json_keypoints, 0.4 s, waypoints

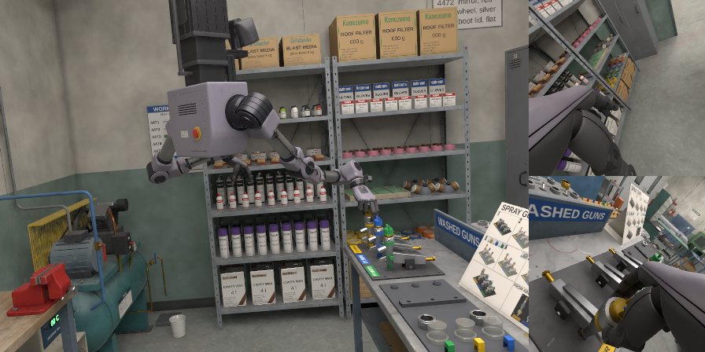R 578 -278 141, 0 -1 -100, -39 -92 0, 38, tips 14 19 124, 23 72 125, 5 72 126, -12 42 56, -28 40 51. L 401 362 283, 0 0 -100, -100 0 0, 96, tips 15 12 123, 26 -105 124, 5 -106 125, -16 -106 122, -40 -102 103. Base. Camera -892 -1358 583, 64 76 -13, 76 -65 -8
{"right": {"points": [577.9, -277.5, 261.4, 589.5, -251.5, 141.3, 566.9, -305.1, 141.6], "thumb": [13.8, 18.9, 124.1], "index": [22.8, 72.2, 125.1], "middle": [5.0, 72.1, 125.7], "ring": [-11.7, 42.0, 56.0], "little": [-27.7, 40.0, 51.2]}, "left": {"points": [401.0, 362.1, 402.8, 343.2, 362.2, 282.7, 459.2, 362.2, 282.9], "thumb": [15.0, 12.0, 123.1], "index": [25.9, -105.4, 124.4], "middle": [5.0, -106.2, 125.3], "ring": [-16.1, -106.3, 121.7], "little": [-39.7, -102.0, 103.2]}, "base": [0.0, 0.0, 0.000]}

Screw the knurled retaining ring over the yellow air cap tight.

{"right": {"points": [577.3, -279.2, 261.9, 586.7, -259.4, 141.9, 568.0, -298.7, 141.8], "thumb": [16.5, 36.6, 120.5], "index": [21.8, 64.2, 123.5], "middle": [5.0, 63.0, 123.1], "ring": [-11.6, 42.0, 55.9], "little": [-27.5, 40.1, 51.1]}, "left": {"points": [400.7, 362.2, 402.7, 342.7, 362.2, 282.7, 458.7, 362.2, 282.7]}, "base": [-0.1, -0.1, 0.000]}
